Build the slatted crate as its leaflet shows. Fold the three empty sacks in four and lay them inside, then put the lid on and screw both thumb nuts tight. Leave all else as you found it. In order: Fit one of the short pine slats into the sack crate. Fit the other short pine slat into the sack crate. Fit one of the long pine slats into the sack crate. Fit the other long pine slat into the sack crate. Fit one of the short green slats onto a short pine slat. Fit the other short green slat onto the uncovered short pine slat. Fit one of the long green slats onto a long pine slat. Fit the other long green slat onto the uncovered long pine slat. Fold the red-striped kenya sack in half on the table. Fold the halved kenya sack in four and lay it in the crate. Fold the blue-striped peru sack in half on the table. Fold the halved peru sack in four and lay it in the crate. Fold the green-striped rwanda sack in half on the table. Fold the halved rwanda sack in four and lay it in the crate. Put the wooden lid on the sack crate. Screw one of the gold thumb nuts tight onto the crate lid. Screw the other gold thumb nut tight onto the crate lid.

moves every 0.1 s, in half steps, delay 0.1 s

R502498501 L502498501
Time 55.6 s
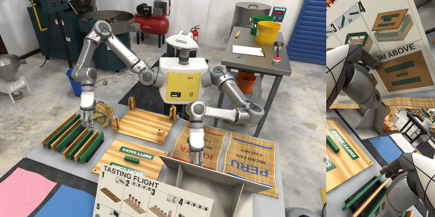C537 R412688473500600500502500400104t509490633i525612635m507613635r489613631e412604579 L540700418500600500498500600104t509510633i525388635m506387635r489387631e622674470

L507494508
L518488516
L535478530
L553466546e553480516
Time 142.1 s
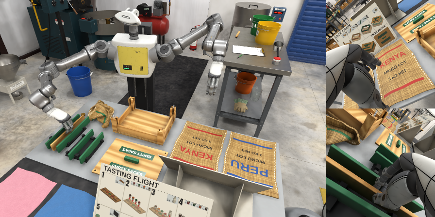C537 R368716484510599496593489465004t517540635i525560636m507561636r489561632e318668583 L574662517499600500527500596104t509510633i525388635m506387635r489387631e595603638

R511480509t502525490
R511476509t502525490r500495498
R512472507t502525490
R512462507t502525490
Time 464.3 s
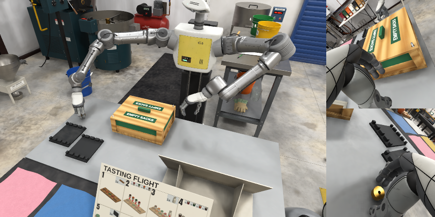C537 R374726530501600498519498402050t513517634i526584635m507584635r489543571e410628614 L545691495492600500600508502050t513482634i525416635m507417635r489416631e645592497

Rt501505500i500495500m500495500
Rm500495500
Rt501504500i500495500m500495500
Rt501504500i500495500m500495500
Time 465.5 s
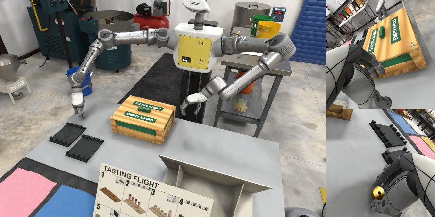C537 R374726530500600498519498402022t515529634i526567636m507568636r489543571e410628614 L545691495492600500600508502050t513482634i525416635m507417635r489416631e645592497

Rt500507498i499497498m500497498
Rt501516496i498495498m500495497r500500497
Rt502524493i499493497m500494496
Rt502521494m499492496r500500497
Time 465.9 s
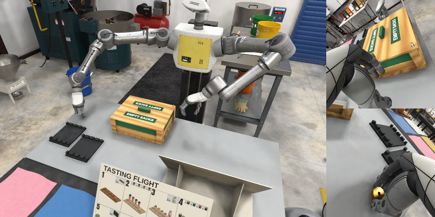C537 R374726530501600498519498402020t515530634i526566635m507566635r489543569e410628614 L545691495492600500600508502050t513482634i525416635m507417635r489416631e645592497

Rt502520495i498489497m499490496r500500497
Rt501519495r500500497
Rt501519494i498489496r500500497
Rt501520494r500501497
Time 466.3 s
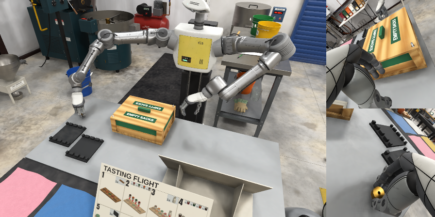C537 R374726530500600498519498402019t515531634i526566636m506566635r489543566e410628614 L545691495492600500600508502050t513482634i525416635m507417635r489416631e645592497

Rt501520494m500491496r500501497
Rt501520494r500501497
Rt501520494r500501498
R502490501t501520494r500501498 L500498503
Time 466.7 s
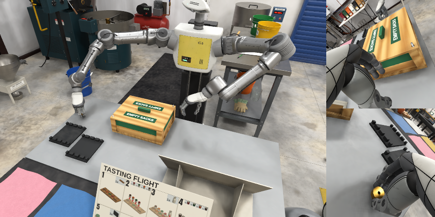C537 R374726530501600498519498402019t515531634i526566635m507566635r489545562e410628614 L545691495492600500600508502050t513482634i525416635m507417635r489416631e645592497

R502482501t501520494r500501499 L498498503
R503470502t500514497i498493498m500494498r500502499 L493498502
R503462502t500514496 L488498503
R503454500t500514496 L484496505500498500500
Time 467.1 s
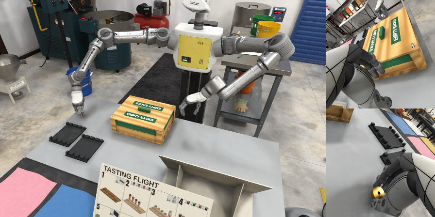C537 R374722531500600498519498402019t515530634i526566635m507566635r489547560e409626615 L544690495492600500600508502050t513482634i525416635m507417635r489416631e643592497

R506450499500498500500t501514496 L478496506
R511446496500492500500t501515496i499491498m499493497 L475496506498498499500
R520442490500484500500t501517495i499490497m499492496 L475496506498498499500
R532438484500478500500t501519494m499491496 L476494504
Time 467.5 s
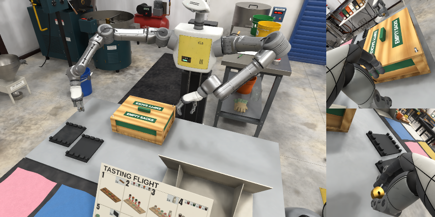C537 R375712530500600498523498403019t515530634i526566636m507566636r489547560e409620618 L539690496493600500600507504050t513482634i525416635m507417635r489416631e637589496

R539432479500474500500t501520494i498489496e504474488 L478496506500498500500
R543430477500470500500t501520494 L477496507
R544430476501470498500t501520494 L475494506500498500500
R543432477501470498500t501520494 L475494506498498499500
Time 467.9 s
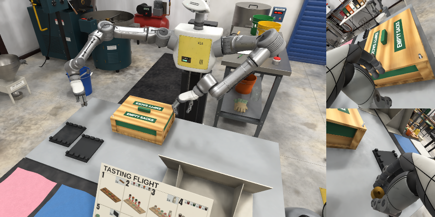C537 R383698525500600498542498409019t515531634i526566636m506566635r489547560e410615618 L533689497493600500600507505050t513482634i525416635m507417635r489416631e630587496

R543436477500470500500t501520494 L475496506498498499500
R544448476500468500500t501520494 L475496506501498498500
R548464474500466500500t500520494 L475496506501498498500
R549480472501466498500t500520494 L476496504
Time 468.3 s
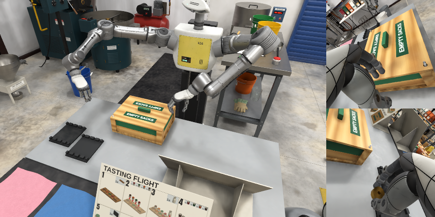C537 R392687520501600498561498421019t515531634i526566636m506566635r489547560e410612615 L527689498495600500600505506050t513482634i525416635m507417635r489416631e622584496

R549490472500466500500t500520494 L475496506498498499500
R549496472500466500500t500520494e509508446 L475498506
R549496472500466500500t500520494 L475498509500498500500
R550494471500466500500t500520494 L477500507500498500500
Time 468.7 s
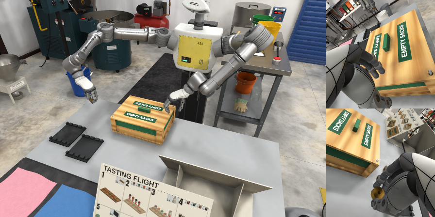C537 R401685514501600499579498439019t515531634i526566636m506566635r489547560e411614606 L521689499496600500600504508050t513482634i525416635m507417635r489416631e615582496

R550494471500466500500t500520494 L478500506
R549496472500466500500t500520494 L477502507
R549496472500466500500t500520494 L475502506500498500500
R549496472500466500500t500520494 L474502508
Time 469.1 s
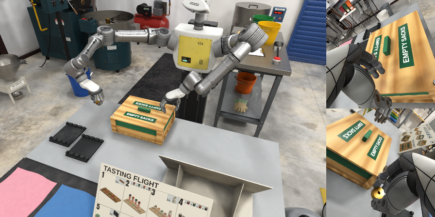C537 R411685507502600499592498461019t515531634i526566636m506566635r489547560e414616596 L516689500496600500600504509050t513482634i525416635m507417635r489416631e608581497

R549496472500466500500t500520494 L477500507498498499500
R550494471500466500500t500520494e527506435 L477500507
R552494472500466500500t500520494m500492497 L477502507501498498500
R548498474502468501500t500520494 L477504507501498498500
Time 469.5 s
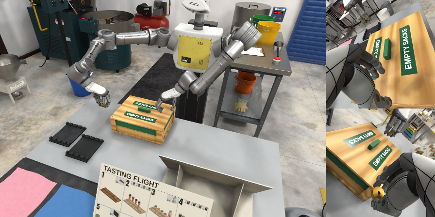C537 R421685501502600499599498485019t515531634i526566636m506566635r489547560e417618585 L510690501497600499599503510050t513482634i525416635m507417635r489416631e601580498

R543502477502470501500t499520494 L478504506
R534508486500476500500t499520494 L481506505
R526512490500480500500t499520494 L485510506
R521518496500484500500t499520494 L491514505
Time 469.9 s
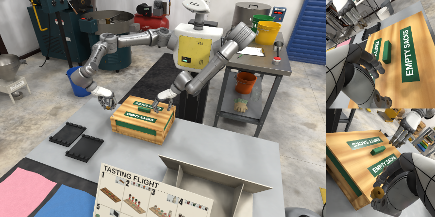C537 R429686497502600500600498505019t515531634i526566636m506566635r489547560e422620575 L505691502498600500599502511050t513482634i525416635m507417635r489416631e595581499

R518520496500486500500t499520494 L496516502500498500500
R517520498500486500500t499520494 L499516502
R514516498500488500500t499520494 L502514501
R513512500499490502500t499520494 L503510502
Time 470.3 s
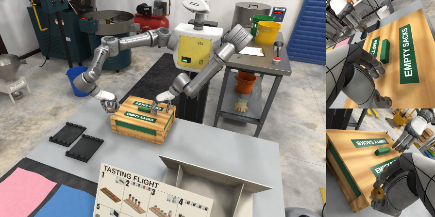C537 R432691495502600500599498516019t515531634i526566636m506566635r489547560e425623571 L504695502498600500599502511050t513482634i525416635m507417635r489416631e592583499

R510506500499494502500t499520494 L503506502
Rt499520494
Rt499520494
R502498501t499520494
Rt499520494
Rt499520494
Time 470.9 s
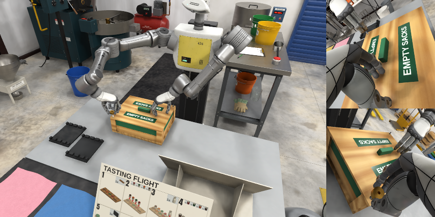C537 R433692495502600500598498519019t515531634i526566636m506566635r489547560e426625569 L504696502498600500599502511050t513482634i525416635m507417635r489416631e591585498

Rt499520494
Rt499520494 L504498501
Rt498520494 L507498501
Rt498520494
Rt498520494
Rt498520494
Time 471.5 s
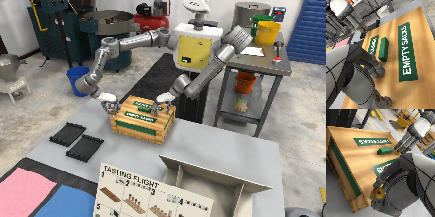C537 R433692495502600500598498519019t515531634i526566636m506566635r489547560e426625569 L505696502498600500599502511050t513482634i525416635m507417635r489416631e592585498

Rt498520494
Rt498520494
Rt498520494
R505500504t498520494 L502500501
R505502504t498520494 L502502501
R503502502t498520494 L503502502
R503504502t498520494 L503502502
R505504504t498520494 L503504502
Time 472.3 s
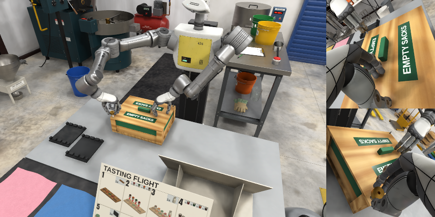C537 R433693495502600500598498519019t515531634i526566636m506566635r489547560e426625569 L504697502498600500599502511050t513482634i525416635m507417635r489416631e592585498

R505504504t498520494 L502504501
R503504502t498520494 L502504501
R503504500t498520494
R503502500t498520494 L504504501
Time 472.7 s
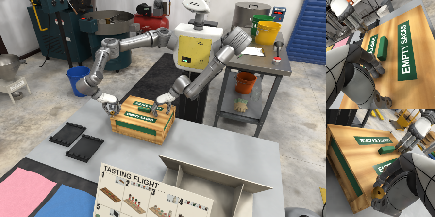C537 R433695495502600500598498519019t515531634i526566636m506566635r489547560e426626569 L504698502498600500599502512051t513483634i525416635m507417635r489416631e591586498

R503500502t497520494 L504506501t500499500
R503500502t497520494
Rt497520494m500492497
Rt497520494
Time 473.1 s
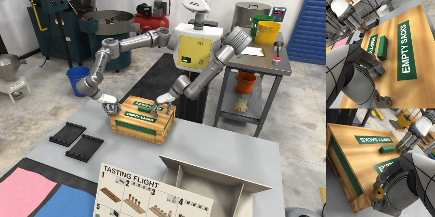C537 R433695495502600500598498519019t515531634i526566636m506566635r489547560e426626569 L505698502499600500599501512050t513482634i525416635m507417635r489416631e591586498

Rt497520494
Rt497520494
Rt497520494
Rt497520494
R503500502t497520494
R503502502t497520494
R502502501t497520494
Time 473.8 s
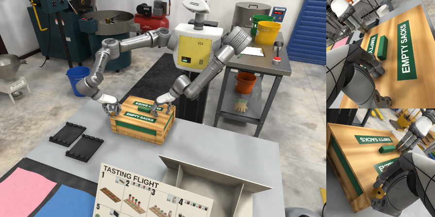C537 R433696495502600500598498519019t515531634i526566636m507566636r489547560e426627569 L505698502499600500599501512050t513482634i525416635m507417635r489416631e591586498

R502502501t497520494
R503502502t497520494
Rt497520494
R502500501t497520494
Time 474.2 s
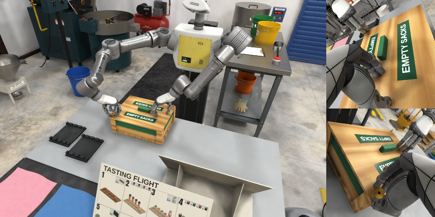C537 R433697495502600500598498519019t515530634i526566636m507566636r489547560e426627569 L505698502499600500599501512050t513482634i525416635m507417635r489416631e591586498

Rt497520494
Rt497520494
Rt497520494 Lt500501500
Rt497520494
R503500502500504500500t497520494
R503500502500510500500t497520494
